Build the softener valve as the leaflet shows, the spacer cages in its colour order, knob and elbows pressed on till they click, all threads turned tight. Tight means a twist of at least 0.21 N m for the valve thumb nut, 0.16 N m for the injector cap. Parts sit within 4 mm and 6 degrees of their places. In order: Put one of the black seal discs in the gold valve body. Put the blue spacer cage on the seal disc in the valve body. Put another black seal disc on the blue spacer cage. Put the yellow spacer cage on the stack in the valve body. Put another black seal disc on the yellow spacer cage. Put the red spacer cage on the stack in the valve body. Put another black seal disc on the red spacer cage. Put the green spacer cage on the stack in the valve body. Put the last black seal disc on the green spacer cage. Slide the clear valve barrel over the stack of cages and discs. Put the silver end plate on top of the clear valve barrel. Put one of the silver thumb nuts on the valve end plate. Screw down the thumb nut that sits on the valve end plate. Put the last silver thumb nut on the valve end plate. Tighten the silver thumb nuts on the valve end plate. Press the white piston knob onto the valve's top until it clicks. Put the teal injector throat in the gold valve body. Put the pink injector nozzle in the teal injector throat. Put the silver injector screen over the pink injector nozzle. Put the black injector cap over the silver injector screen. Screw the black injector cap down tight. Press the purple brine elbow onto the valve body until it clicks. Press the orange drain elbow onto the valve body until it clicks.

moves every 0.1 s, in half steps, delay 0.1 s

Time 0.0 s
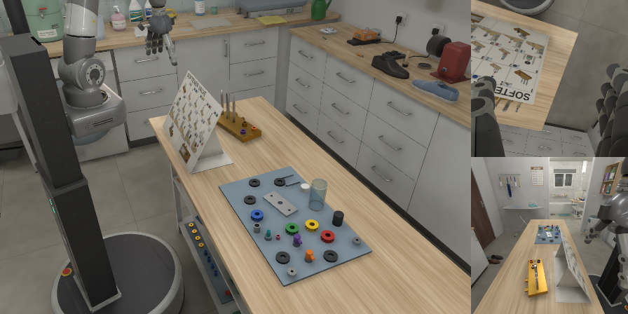C535 R419649662500600500440500580152t500408676i530590678m500590678r470590678e386532582

hold
B500500498
B500500494
B500500487
B500500480
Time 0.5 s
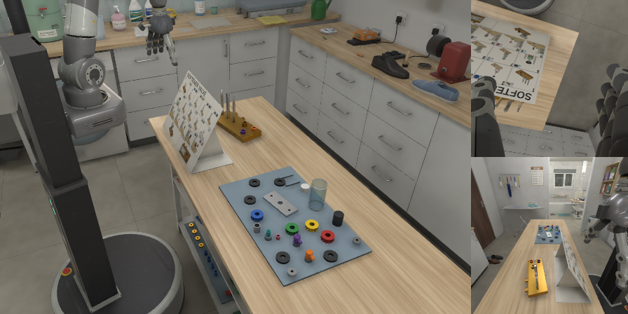C535 R421649661500600500442500581152t500408676i530590678m500590678r470590678e386532582

R503500499 B500500473
B500500468
B500500462
B500500456
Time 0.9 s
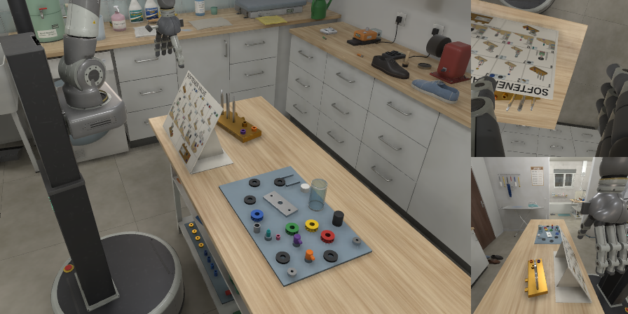C535 R432649654500600500450500586152t500408676i530590678m500590678r470590678e390533579

B500500450
R501500498 B500500446
B500500441
B500500436
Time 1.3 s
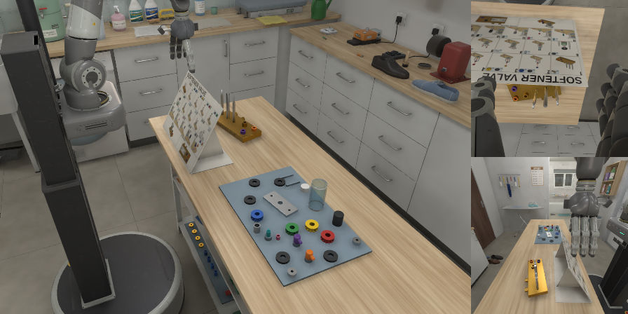C535 R449649640500600500465500593152t500408676i530590678m500590678r470590678e395532573

B500500432
B500500429
B500500426
B500500423
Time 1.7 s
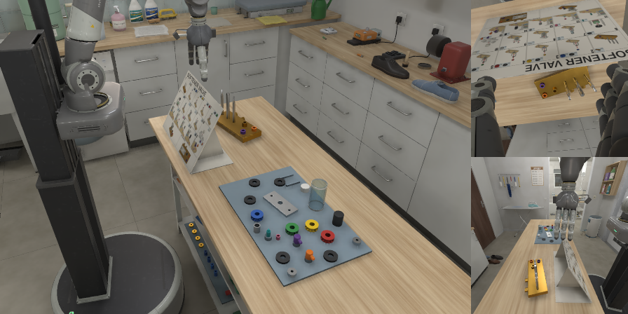C535 R468649618500600500486500599152t500408676i530590678m500590678r470590678e400532564

R501500498 B500500421
B500500419
B500500417
B500500416
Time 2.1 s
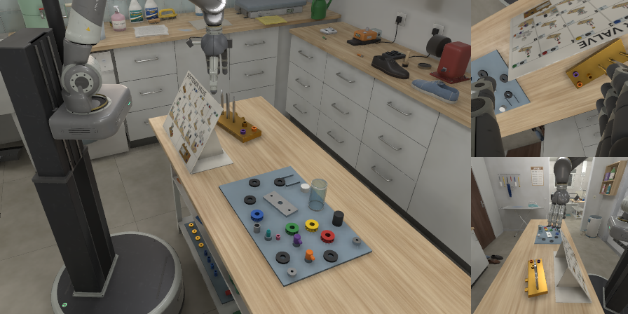C535 R482649589500600500511500599152t500408676i530590678m500590678r470590678e403533553

B500500416
B500500417
B500500418
B500500418
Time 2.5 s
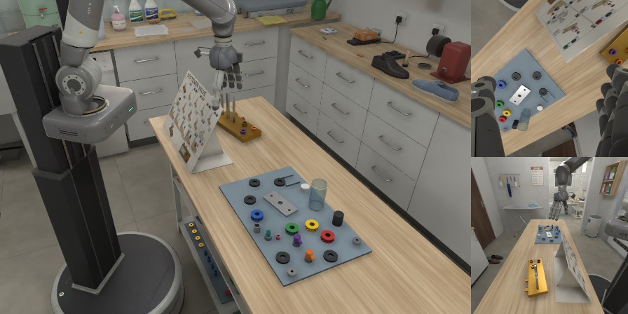C535 R489649556500600500536500593152t500408676i530590678m500590678r470590678e403533542

B500500420
B500500423
B500500426
B500500428
